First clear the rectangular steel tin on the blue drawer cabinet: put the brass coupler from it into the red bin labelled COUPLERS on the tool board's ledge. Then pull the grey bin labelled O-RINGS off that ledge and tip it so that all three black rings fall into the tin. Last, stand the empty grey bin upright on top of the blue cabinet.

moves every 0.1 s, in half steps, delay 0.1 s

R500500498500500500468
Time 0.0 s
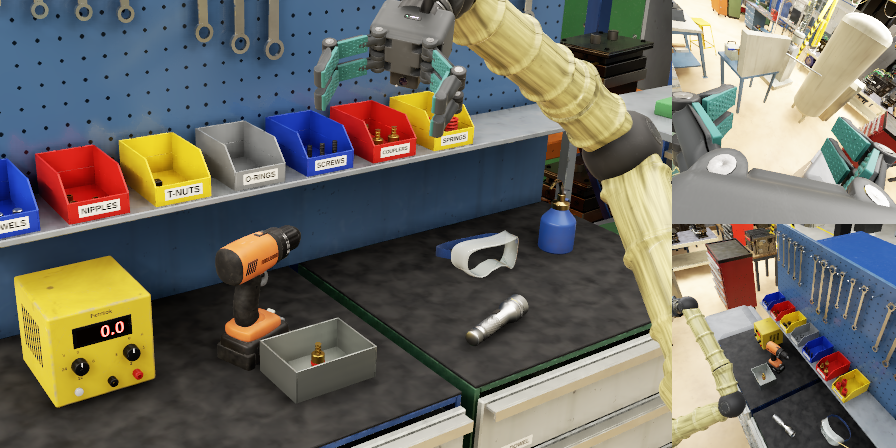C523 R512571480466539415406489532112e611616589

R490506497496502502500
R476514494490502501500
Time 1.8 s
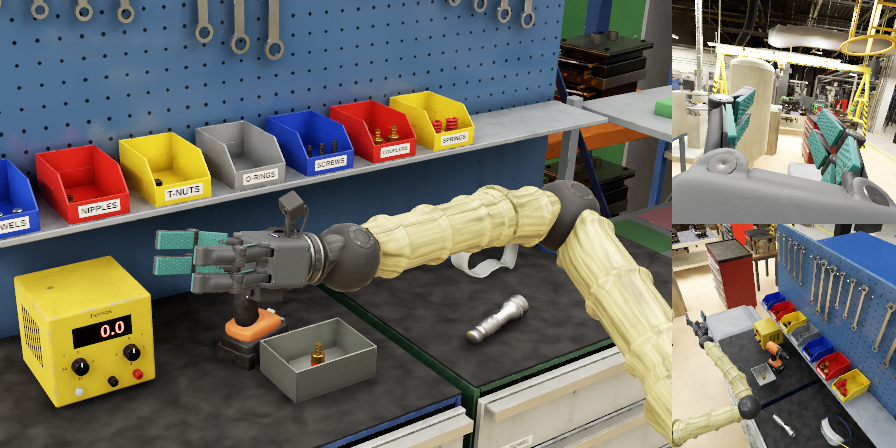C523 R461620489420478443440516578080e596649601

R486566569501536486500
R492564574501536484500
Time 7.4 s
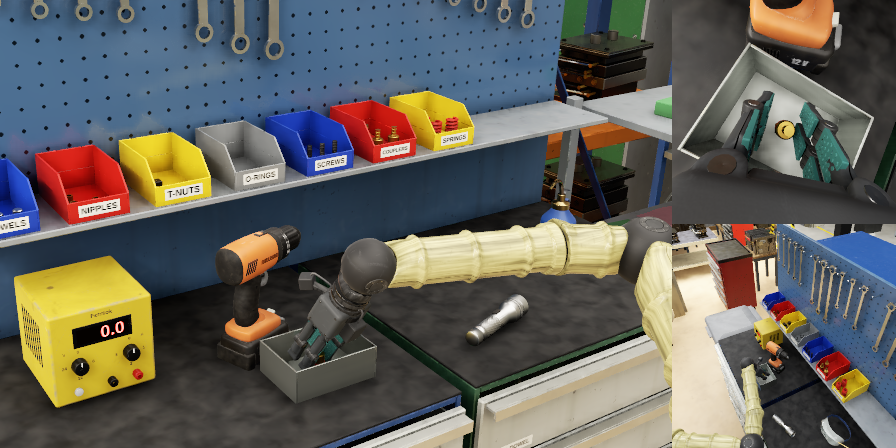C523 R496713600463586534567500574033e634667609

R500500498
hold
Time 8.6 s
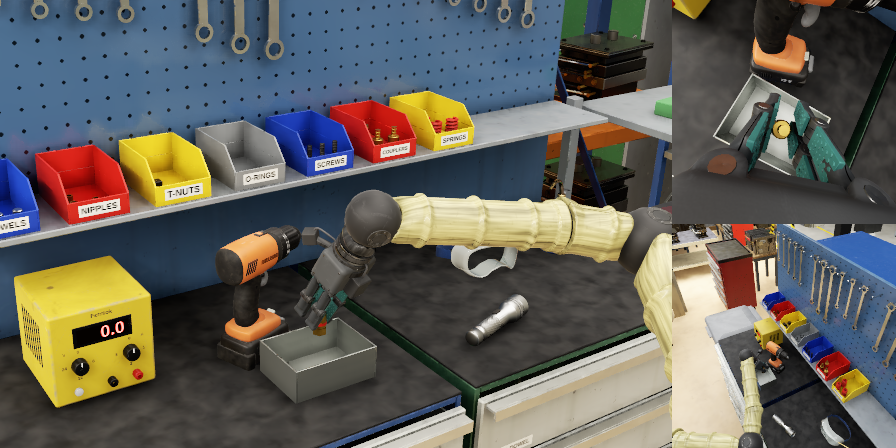C523 R497694601463586534568500574021e634663608

R541412543502506500500e516514501
R542412546502506500500e512520503
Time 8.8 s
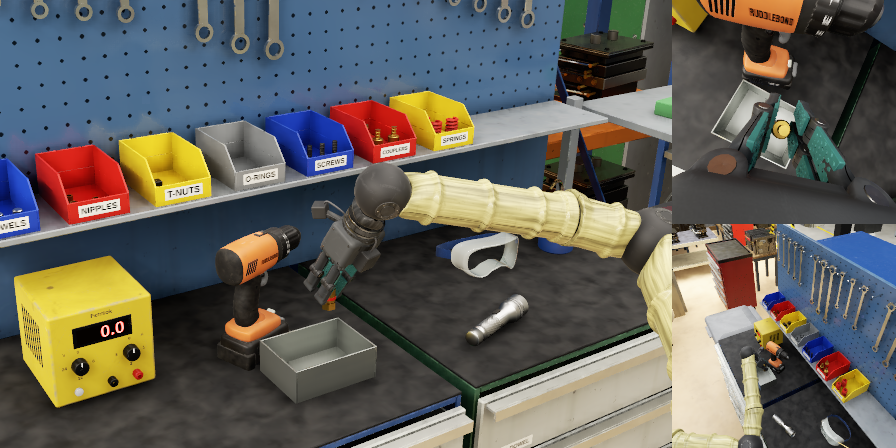C523 R502682607463586535569500572021e636663608

R540416545502508500500
R540414545502508500500
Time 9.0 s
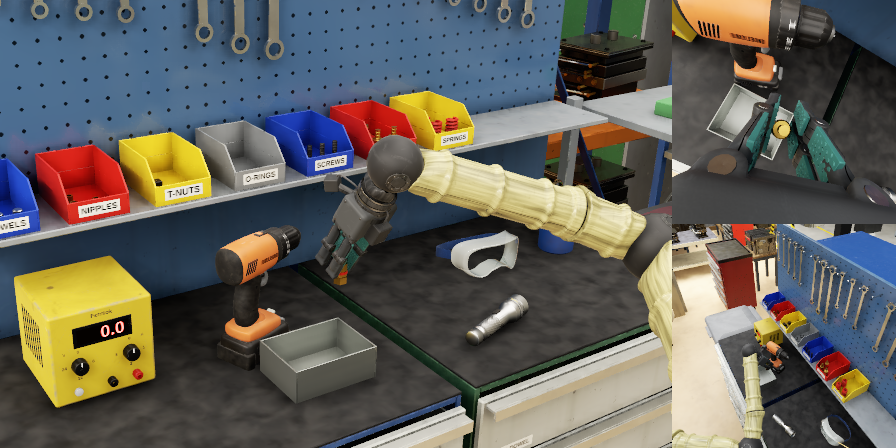C523 R505674611464586536570500571021e638665608

R542414548502508500500
R542416550502508500500e502492498
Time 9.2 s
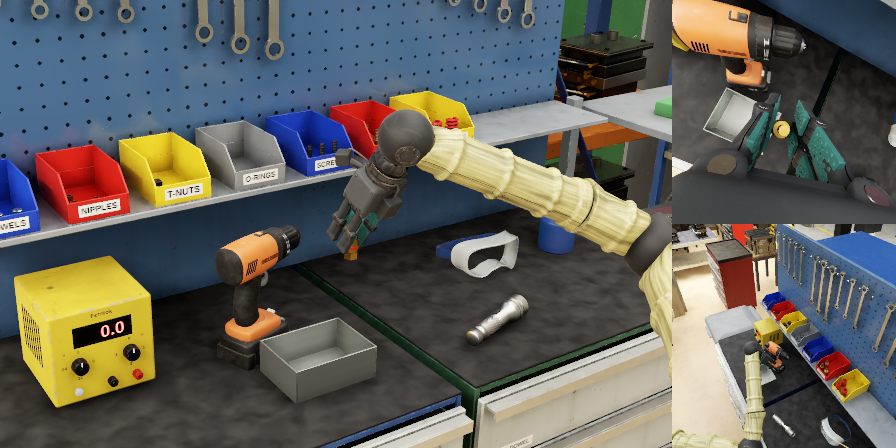C523 R510665616464586537572500569021e639665608

R540418553502508500500e498488498
R535420559502508498500e494484498
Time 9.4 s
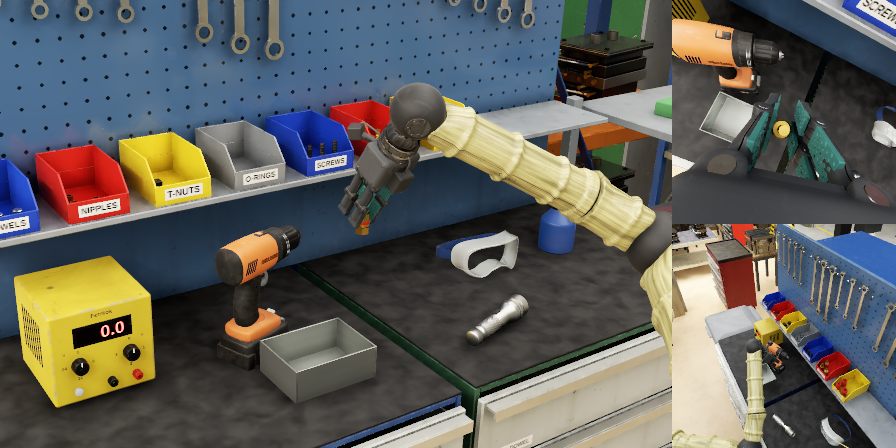C523 R514656621465586538574500567021e640664608

R533424563502510500500e490480497
R530430569502512500500e494474496
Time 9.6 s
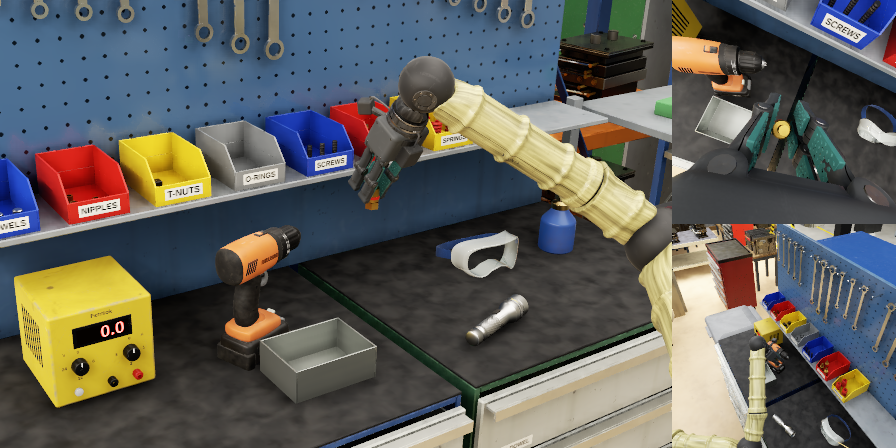C523 R519645630467586539576500565021e639662608

R528432577504514500500
R525438582504514500500
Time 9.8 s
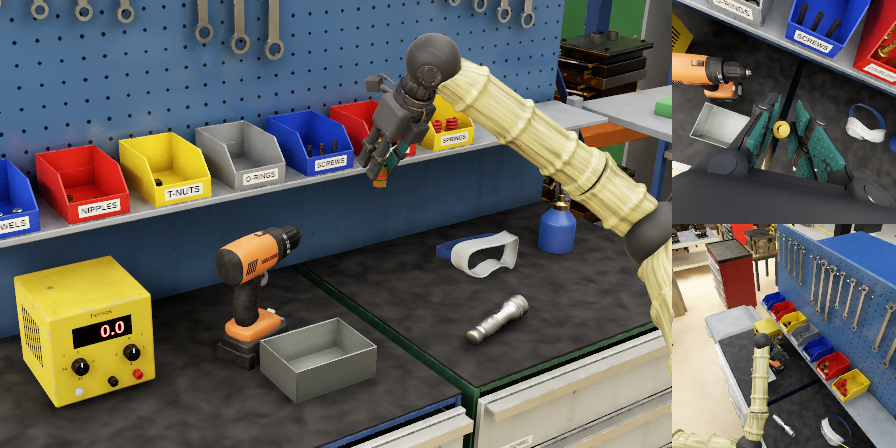C523 R522640636468586540578500562021e638660608

R519446586504516500500
R515454592506516500500
